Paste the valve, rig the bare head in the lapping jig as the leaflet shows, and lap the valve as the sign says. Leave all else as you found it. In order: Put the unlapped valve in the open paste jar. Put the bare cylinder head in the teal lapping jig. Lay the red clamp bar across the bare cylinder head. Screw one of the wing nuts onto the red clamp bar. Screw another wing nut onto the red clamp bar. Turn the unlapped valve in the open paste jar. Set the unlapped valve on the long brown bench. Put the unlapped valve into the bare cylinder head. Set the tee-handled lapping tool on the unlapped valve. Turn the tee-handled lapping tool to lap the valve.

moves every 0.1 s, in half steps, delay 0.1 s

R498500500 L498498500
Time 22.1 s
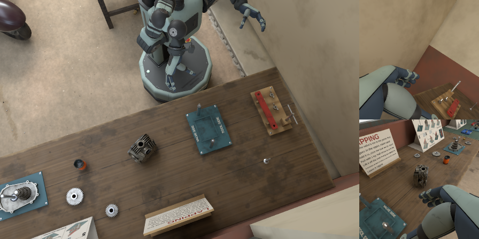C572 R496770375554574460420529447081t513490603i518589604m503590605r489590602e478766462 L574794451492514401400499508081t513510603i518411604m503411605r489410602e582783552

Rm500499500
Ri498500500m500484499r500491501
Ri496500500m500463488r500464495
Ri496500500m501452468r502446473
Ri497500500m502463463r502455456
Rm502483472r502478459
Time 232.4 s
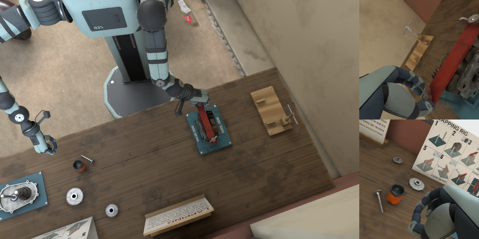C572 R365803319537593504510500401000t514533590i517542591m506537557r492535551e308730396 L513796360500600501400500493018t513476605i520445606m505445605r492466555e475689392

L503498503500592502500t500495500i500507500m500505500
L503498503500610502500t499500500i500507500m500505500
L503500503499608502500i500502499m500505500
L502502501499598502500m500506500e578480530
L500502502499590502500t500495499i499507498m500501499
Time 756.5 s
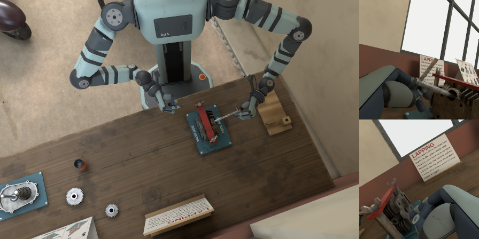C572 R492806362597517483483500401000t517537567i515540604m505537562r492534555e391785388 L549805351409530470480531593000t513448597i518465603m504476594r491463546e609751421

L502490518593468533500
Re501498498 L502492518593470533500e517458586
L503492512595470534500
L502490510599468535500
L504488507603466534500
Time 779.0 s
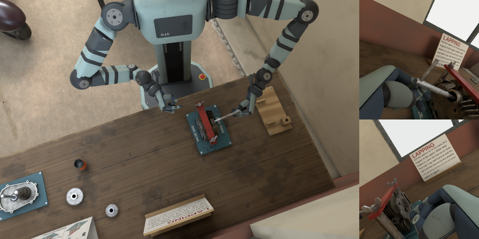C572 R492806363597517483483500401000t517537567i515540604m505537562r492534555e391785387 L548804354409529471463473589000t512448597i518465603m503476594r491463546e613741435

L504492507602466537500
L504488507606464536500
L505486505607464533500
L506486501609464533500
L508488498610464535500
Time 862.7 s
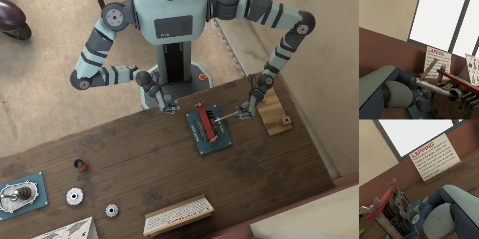C572 R492806362597517484483500401000t517537567i515540604m505537562r492534555e391784387 L549805351409530470474515595000t512448597i518465603m504476594r491463546e610749424

L502492516593470533500
L503492512597468534500e506464550
L502490508601466535500e494448501
L504488507606464536500e481420457
L505488505607464533500e469410433
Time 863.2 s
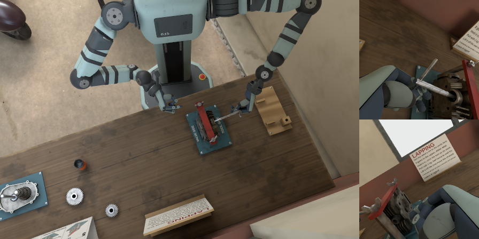C572 R492806363597517483483500401000t517537567i515540604m505537562r492534555e391784387 L547803355409528471460432562000t512448597i518465603m503476594r491463546e612737436

L506488501607464533500e463424427
L508488500610462535500e459448424
L510488498612462536500e460474423
L511490495614462536500e467502426
L511492493614462538500
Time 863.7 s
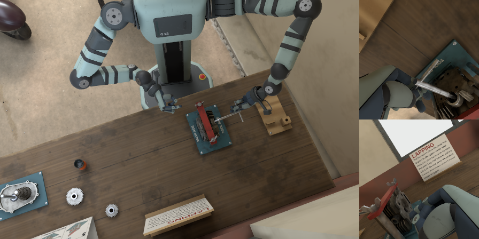C572 R492806363597517483483500401000t517537567i515540604m505537562r492534555e391784387 L546799354409528471486411457000t512448597i518465602m503476594r491463546e602720414

L513496493614462538500
L513496493614462536500
L513496493614462536500
L514496497592470529500
L513500501549484515500
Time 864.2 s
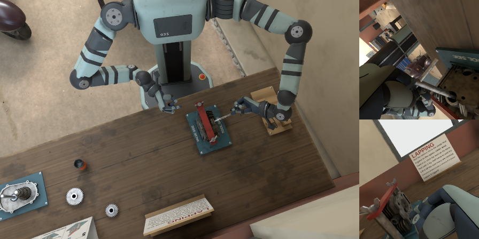C572 R492806362597517483483500401000t517537567i515540604m505537562r492534555e391784387 L546797351409528470525478406000t512448597i518465602m503476594r491463546e599733403

L510500506516494504500
hold
hold
L506500515457512484500
L504500524412526470500
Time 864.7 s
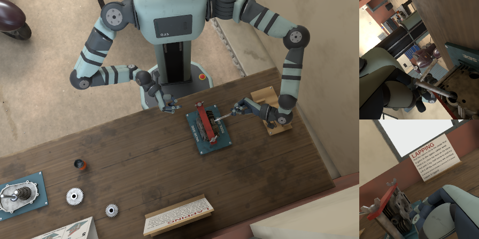C572 R492806362597517483483500401000t517537567i515540604m505537562r492534555e391784387 L546797351409528470528489405000t512448597i518465602m503476594r491463546e599739402

L505504530392532463500
L507512527390534461500
L512516524390534461500
L515520519389534459500e526476572
L516524515390534461500e535506576
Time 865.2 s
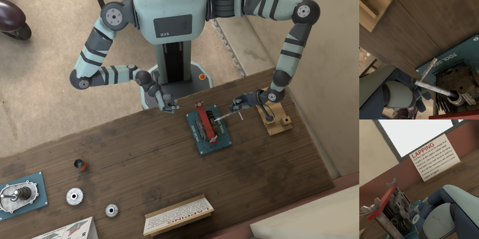C572 R492806362597516483483500401000t517537567i515540604m505537562r492534555e391784387 L545799355409527470488411455000t512448597i518465602m503476594r491463547e602721414

L517526510390534461500e539534575
L520526505392532463500
L521524501392530463500
L520522497394528464500
L521520493397528466500
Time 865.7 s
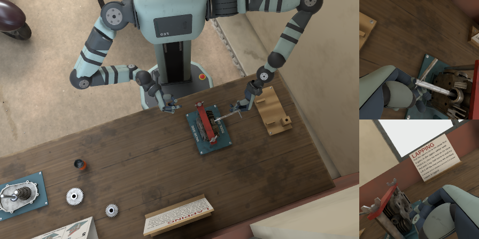C572 R492806363597517483483500401000t517537567i515540604m505537562r492534555e391784387 L547804356408528471460425553000t512448597i518465602m503476594r491463546e611730432

L522516488401528467500
L521512486404526468500
L521508486402526469500
L517500487395530468500
L513494495420522476500
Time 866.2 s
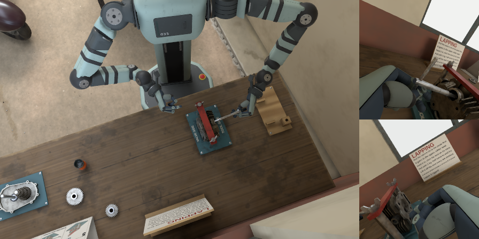C572 R492806362597517483483500401000t517537567i515540604m505537562r492534555e391784387 L549806352409530471471506596000t512448597i518465602m503476594r491463546e612744429

L510490506492498502500
L505488513559478522500t506481486
L502488518588470532500
L502490516593468533500e513460579
L503492512595468534500t507480485e504468550
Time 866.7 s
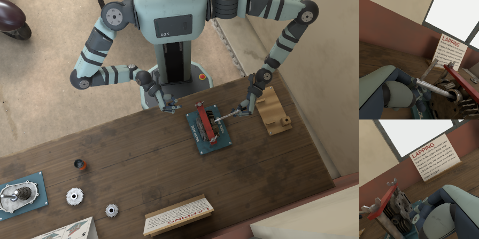C572 R492806363597517483483500401000t517537567i515540604m505537562r492534555e391784387 L548804354409530470463475589000t512448597i518465602m503476594r491463546e613742435

L502492510600468537500e498446507
L504490507606466536500e485422465
L505486505608464535500e470410435
L507488502609464533500e464420429
L508488500611462534500e461446425
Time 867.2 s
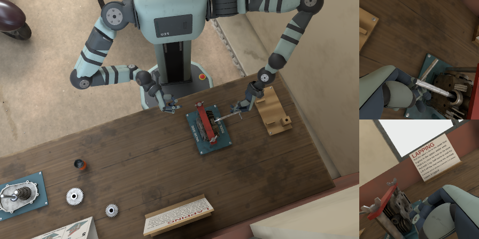C572 R492806362597517483483500401000t517537567i515540604m505537562r492534555e391784387 L547802355408528471464411529000t512448597i518465602m503476594r491463546e610728430

L510488498614462536500
L509490496614462536500
L511494493614462536500
L513496493614462536500
L513496493614462536500
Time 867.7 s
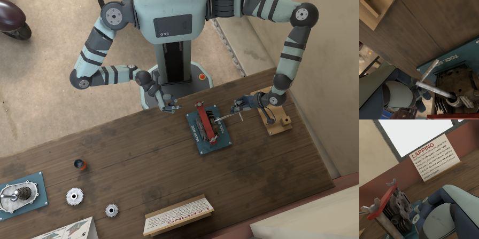C572 R492806362597517483483500401000t517537567i515540604m505537562r492534555e391784387 L546798353409528470503432426000t512448597i518465602m503476594r491463547e599724407

L513496493614462536500
L510496500574474523500
L505498513491500498500
L502502526421522474500
L505506530394532464500
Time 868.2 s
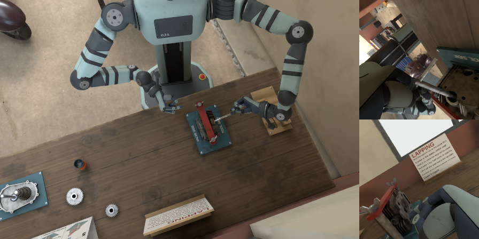C572 R492806362597517483483500401000t517537567i515540604m505537562r492534555e391784387 L546797352409528470519463409000t512448597i518465602m503476594r491463546e599733403

L509514527390534461500
L512518522390534461500
L515522517390534461500e530488573
L517526512388534462500e537518575
L518526508390532461500e539544575
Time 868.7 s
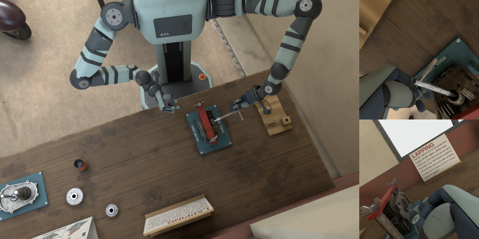C572 R492806363597516484483500401000t517537567i515540604m505537562r492534555e391784387 L546801356408527471474404494000t512448597i518465602m503476594r491463547e606721422

L519524503392530463500e540568577
L520524499394530464500e535592574
L519522495396530464500e526594562
L520518491399528465500
L522514488402526469500
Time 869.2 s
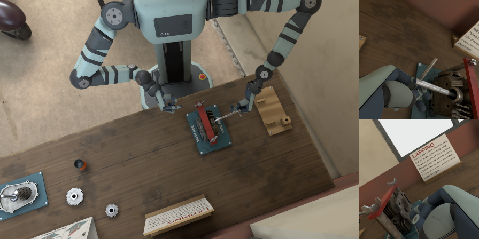C572 R492806363597517483483500401000t517537567i515540604m505537562r492534555e391784387 L548805355409529472461452578000t512448597i518465602m503476594r491463546e613739437

L521512486404526470500
L519504487399528467500
L517496487393530467500
L513494495418522477500
L511494501459510492500
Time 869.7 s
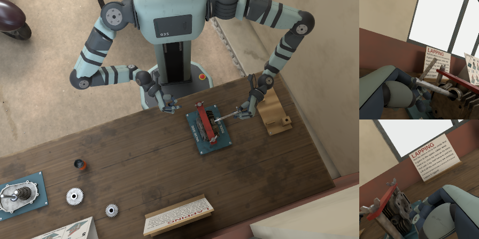C572 R492806362597517483483500401000t517537567i515540604m505537562r492534555e391784387 L549806351409530471481532593000t513448597i518465603m504476594r491463546e610749423

L510494506t506481485
hold
hold
L510494506525490510500
L507492511563478523500
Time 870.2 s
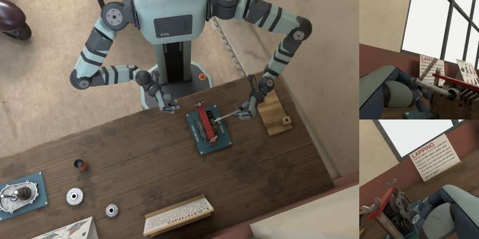C572 R492806362597517483483500401000t517537567i515540604m505537562r492534555e391784387 L549806351409530470483539591000t512448597i518465603m504476594r491463546e608753420

L504490517588470532500
L502490518593470535500
L503492514593470535500e511462571
L502492510599468533500e503460536
L502490508603466534500
